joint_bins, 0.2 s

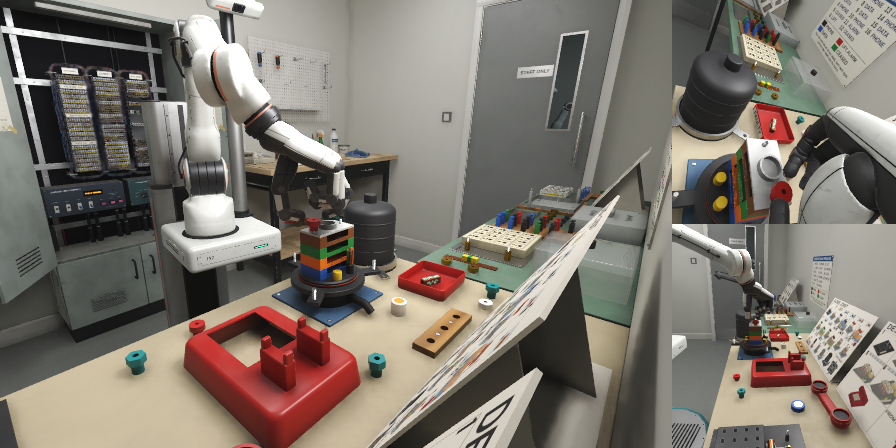R joints 14 13 98 20 78 -116, 601 13 173, 1 3 -100, 45 89 3, 15, tips 24 41 155, 25 93 156, 9 62 105, -14 57 94, -31 56 85. Torso joints 465. Base. Camera 1123 -361 361, -74 61 -29, 63 77 1

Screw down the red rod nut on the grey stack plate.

125 153 95 95 185 62 26 128 130 128 128 126 127 128 128 128 128 128 128 128 128 128 128 128 128 128
